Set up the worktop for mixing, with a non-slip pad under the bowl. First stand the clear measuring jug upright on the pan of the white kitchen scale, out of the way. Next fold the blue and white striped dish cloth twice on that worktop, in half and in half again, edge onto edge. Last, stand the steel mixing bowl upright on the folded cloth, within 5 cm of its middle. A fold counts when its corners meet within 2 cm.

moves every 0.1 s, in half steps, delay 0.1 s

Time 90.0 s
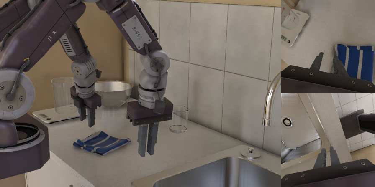C515 R500610506492598516410500457015e467496476 L448624611495588547574534443035e422510562

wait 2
L496504505496496499500
L497510510489490498500
L497516519480486496500
L498520524474482493500
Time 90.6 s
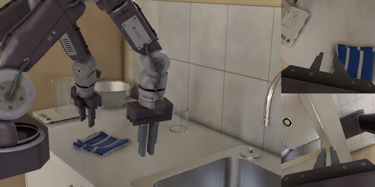C515 R500610506492598516410500457015e467496476 L448625612494590543577532444035e422510564

L498522527470480492500
L498524524470480492500
L499524523472482492500
L500524518475484492500
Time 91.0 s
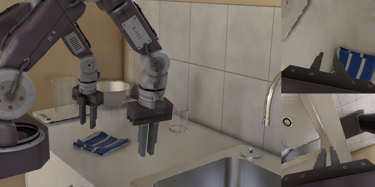C515 R500610506492598516410500457015e467496476 L447630617494597523585517450035e419516573

L502526510482490493500
L503528503493494496500
L501528498498498499500
L500524497
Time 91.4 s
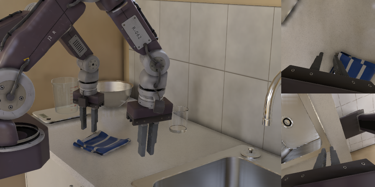C515 R500610506493598516410500457015e466496476 L448636620497599510590507456035e418524580

L500516497500500500500
L498510499
L503504503
L505500504
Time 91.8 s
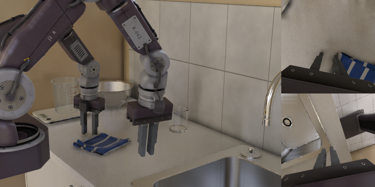C515 R500610506493598516410500457015e466496476 L448640620496600509590507456035e419528581

L508500507
L508500509
L505500507
L503500505
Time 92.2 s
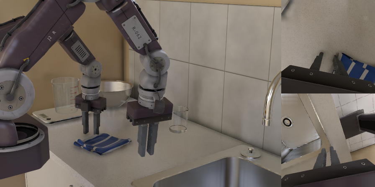C515 R500610506493598516410500457015e467496476 L450640621497600509590507456035e419529581

hold
hold
hold
R497500503
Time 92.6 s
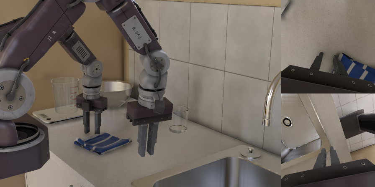C515 R500610506493598516410500457015e467496476 L450640622497600509590507456035e419530582

R490502521502500501500
R482504542506500502505
R470508572510500503500
R460512592513500506509
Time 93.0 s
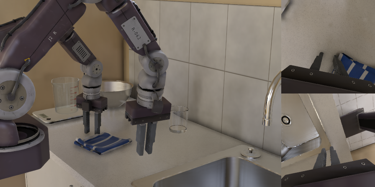C515 R499611510492598517409500458015e466497478 L450640622497600509590507456035e419530582

R457514603513500506500
R457514605516500506504
R457512605516500506500
R458512604516500506505
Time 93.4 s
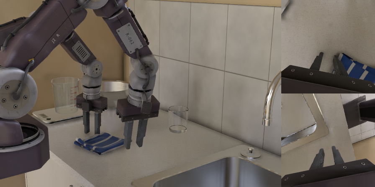C515 R490614531488596526410500457028e465501487 L450640622497600509590507456035e419530581

R457512605516500506500
R457512605516500506504
R457512605518502507500
R458514604516502506503
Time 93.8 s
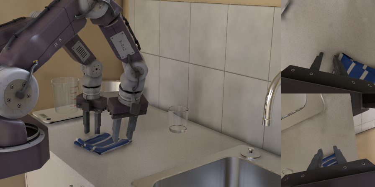C515 R481617553483592535410500457037e463507497 L450640622497600509590507456035e419530581

R459518600513500506500
R459522597512500505500
R460530592510500503500
R464536588
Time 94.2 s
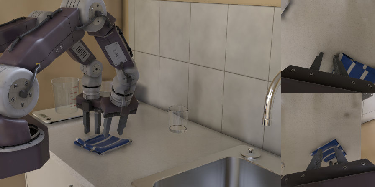C515 R472622574480588542409499458040e461517508 L450640622497600509590507456035e419530581

R466542582504500501500
R467546575
R474544554
R484540534
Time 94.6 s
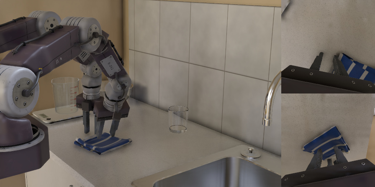C515 R465631592478587544410499457040e457532517 L450640622497600509590507456035e419530581

R494530516
R499522504 L500500497
R501510498 L506500500
L509500502
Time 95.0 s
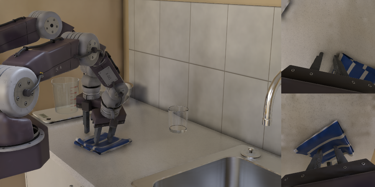C515 R463638597479587545410500457040e456540520 L450640622497600509590507456035e419530581

R500500497 L511500502
L511500502
L511500502
L509500502
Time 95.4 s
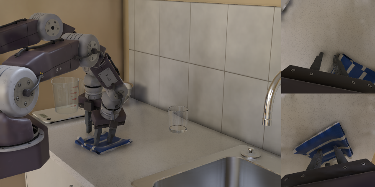C515 R463639597479587545409500458040e456541520 L453640623497600509590507456035e420532581

L504500501
L503500500
hold
hold
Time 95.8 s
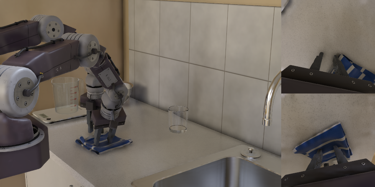C515 R463639597479587545409500458040e456541520 L454640624497600509590507456035e421533582

hold
hold
hold
R502498494
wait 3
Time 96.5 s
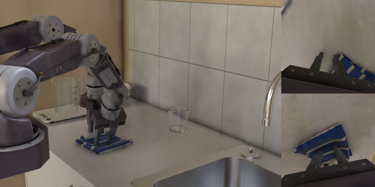C515 R463639596479587545409500458040e456541520 L454640624497600509590507456035e421533581

hold
R500484497 L498492499
R502468494 L498484499
R508452478 L500472497501500498500
R514444459497500497500 L505464494500502494500
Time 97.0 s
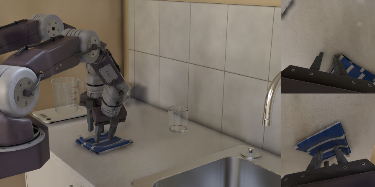C515 R464635596479587545409500458040e456538519 L454638624497600509590507456035e420532581

R524444436494500498500 L516464490499504489500
R531452418493500496500 L526472485497504485500
R537458408491500498500 L526480485496504486500
R537460405490500497500 L521486491496502489500
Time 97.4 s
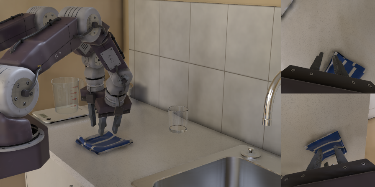C515 R469624582481589542409501458040e458523513 L458632622505600508589499454035e419526580

R538466404490500497500 L511492494
R537470402490498497500 L503496497500500497500
R538478401488498495500
R538484398488500495500
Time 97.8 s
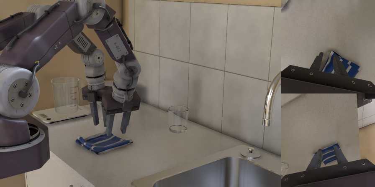C515 R478617563483592537409501458040e461511503 L460631622509599507588495453035e418525580

R539486396487500497500
R539488396487500497500
R539490396487500494500 L500498497
R539490396487500494500
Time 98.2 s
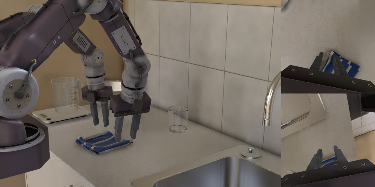C515 R486614542486595529409500458040e463503493 L460631622509599507588495453035e418525580

R539490396487500494500
R539490396488500495500
R539490396488500495500
R538490401488498495500
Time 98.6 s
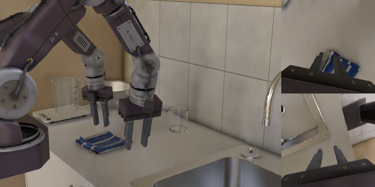C515 R494612521490597523409501458040e465499483 L460631622509599507588495453035e418525580

R531492418488500495500
R521494442490500497500
R510496469
hold
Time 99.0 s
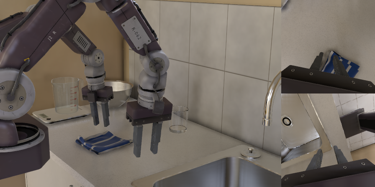C515 R500610506493598516409500458040e466496476 L460631621509599507588495453035e418525580

hold
hold
hold
hold
L498498496
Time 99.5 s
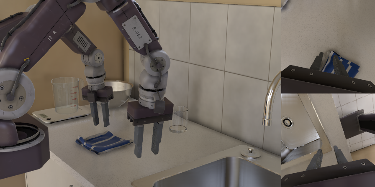C515 R501610506493599516409500458040e467496476 L460631622509599507588495453035e418525580

hold
hold
hold
L498504499
L500514497
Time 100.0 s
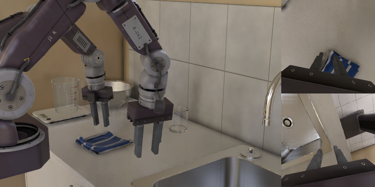C515 R501610506493599516409500458040e467496476 L460631621509599507588495453035e418525580

L501526498
L501532498
L500530500
L498524499
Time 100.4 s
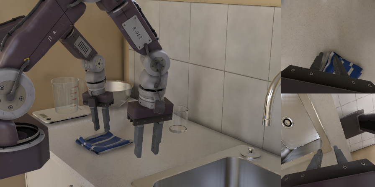C515 R501610506493599516409500458040e467496476 L461637621509599507588495453035e419529581

L498516499
L500510497501500498496
L503502497
L505500494500500500488
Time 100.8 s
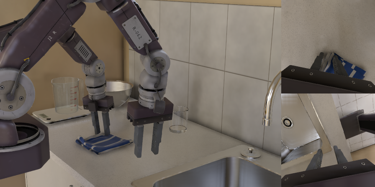C515 R501610506493599516409500458040e467496476 L461640621510599507588495453031e420531581

L507500492
L507500492500500500492
L507500495
L504500495
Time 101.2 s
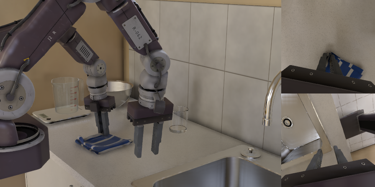C515 R501610506493599516409500458040e467496476 L463640620510599507588495453013e421532581

L503496497
L503494497500500500493
L504494495500500500493
L505494494500500500495
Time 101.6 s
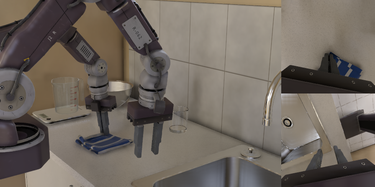C515 R501610506493599516409500458040e467496476 L463640620509599507588495453004e421532580

hold
hold
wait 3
L498498499500500500510
hold
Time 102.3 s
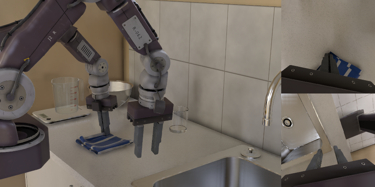C515 R501610506493599516409500458040e467496476 L464639619509599507588495453002e421532580

hold
hold
L498494499
L498488499
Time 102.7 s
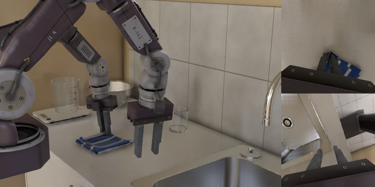C515 R501610506493599516409500458040e467496476 L464639619509599507588495453012e422532580

L498476499500500500506
L498464499
L498462499
L498470499
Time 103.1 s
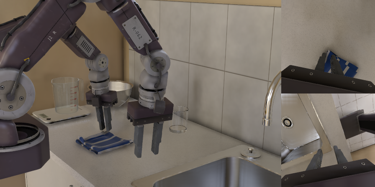C515 R501610506493599516409500458040e467496476 L464634619509599507588495453018e421529579

L497482497
hold
hold
hold
hold
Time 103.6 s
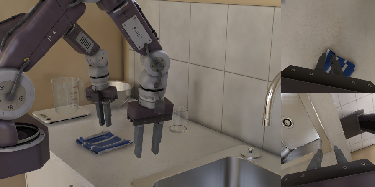C515 R501610506493599516409500458040e467496476 L464631619509599507588495453018e420526579

L495494512507506504503
L492488528515514507506
L489482543524522512500
L486480554529526515503
L485478561534528516500
